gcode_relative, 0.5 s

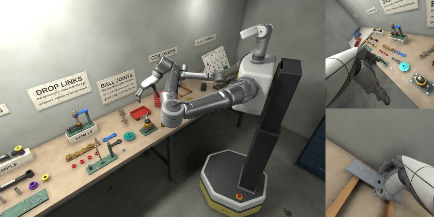R 761 -377 41, 0 0 -100, 91 -41 0, 39, tips 15 29 133, 25 84 135, 7 85 135, -11 45 61. L 589 342 368, 0 0 -100, -67 -74 0, 104, tips 9 10 133, 25 -112 135, 6 -113 135, -11 -113 131. Base. Camera 28 1125 987, 41 -69 -60, -88 -48 -5

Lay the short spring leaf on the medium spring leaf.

T1 G91 G1 X-12.0 Y-5.7 Z49.8 A0.0 B0.0 C0.0 S24.0
T1 M100 (thumb) 0.0 0.0 -1.0
